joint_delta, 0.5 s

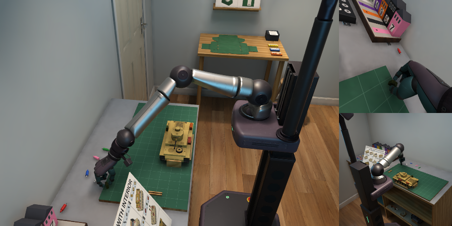R joints -8 78 37 59 -64 21 27, 688 334 40, -1 0 -100, 82 57 0, 7, tips 15 32 124, 15 64 125, 7 43 74, -10 41 66, -21 39 59. Torso joints 802. Base. Camera 291 1112 1010, 12 -81 -58, -99 -15 0

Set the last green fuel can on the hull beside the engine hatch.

R500500500500500500500493t500507500i501493500m500500500r500500500l500499499 B500500500
